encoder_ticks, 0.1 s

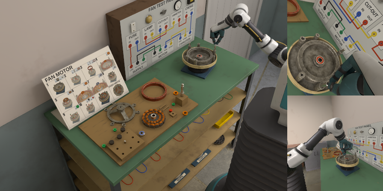R joints 30 41 105 52 -92 -6, 522 -380 180, 0 0 -100, 94 34 0, 0, tips 15 40 124, 17 51 125, 6 44 69, -10 41 61, -21 40 55. Torso joints 344. Base. Camera -45 1022 1098, 47 -58 -67, -80 -60 -4
2391,2512,3241,2639,1002,1980,0,15,40,124,17,51,125,6,44,69,-10,41,61,-21,40,55,344,0,0,2048

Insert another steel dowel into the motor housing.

2380,2511,3241,2636,1012,1977,0,15,44,123,17,46,124,6,44,69,-10,41,62,-21,40,55,344,0,0,2048
